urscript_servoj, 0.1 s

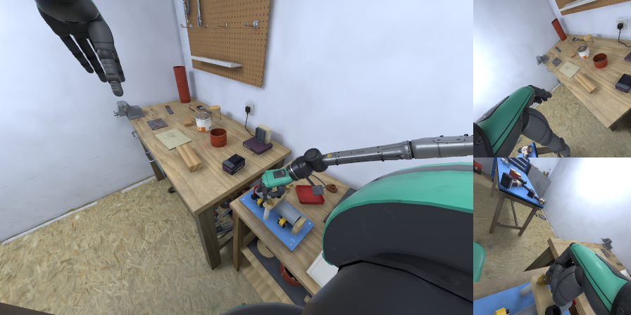R joints 19 100 -54 115 -34 29 94, 339 -319 142, 8 15 -99, 53 83 17, 0, tips 21 44 80, 18 47 124, 7 44 74, -10 40 66, -22 39 60. L joints 101 12 -57 82 58 -110 57, 497 -6 544, 0 0 -100, -100 0 0, 96, tips 15 12 123, 21 -106 124, 4 -106 125, -13 -107 122, -28 -104 102. Torso joints 404. Base. Head -30 38. Camera 79 -43 625, 68 -39 -62, -50 -87 1
servoj([0.3354, 1.7366, -0.9370, 2.0087, -0.5871, 0.5122, 1.6365]) # right
rq_move(255) # right
set_thumb([0.021, 0.044, 0.080]) # right
set_index([0.018, 0.047, 0.124]) # right
set_middle([0.007, 0.044, 0.074]) # right
set_ring([-0.010, 0.040, 0.066]) # right
set_little([-0.022, 0.039, 0.060]) # right
servoj([1.7570, 0.2049, -0.9984, 1.4285, 1.0160, -1.9183, 0.9879]) # left
rq_move(0) # left
set_thumb([0.015, 0.012, 0.123]) # left
set_index([0.021, -0.106, 0.124]) # left
set_middle([0.004, -0.106, 0.125]) # left
set_ring([-0.013, -0.107, 0.122]) # left
set_little([-0.028, -0.104, 0.102]) # left
set_torso([0.404])
set_base([0.000, 0.000, 0.0000])
set_head([-0.5237, 0.6652])

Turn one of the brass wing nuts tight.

servoj([0.3636, 1.7587, -0.9774, 1.9556, -0.4976, 0.5624, 1.5327]) # right
set_index([0.017, 0.049, 0.124]) # right
servoj([1.7577, 0.2034, -0.9985, 1.4288, 1.0162, -1.9195, 0.9893]) # left
set_head([-0.5247, 0.6656])
